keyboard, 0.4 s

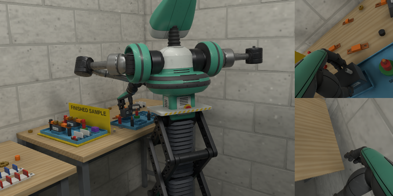R 335 311 1933, 0 100 0, -20 0 98, 96, tips 15 -12 123, 21 106 124, 4 106 125, -13 107 122, -28 104 102. L -147 424 1696, -1 100 0, 81 1 -59, 38, tips 15 -18 124, 24 -71 125, 6 -71 125, -10 -43 56, -22 -42 51. Base. Camera 502, -1 20 98, 100 3 0

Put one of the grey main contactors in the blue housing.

L> d5 f4 s2 e1 x15
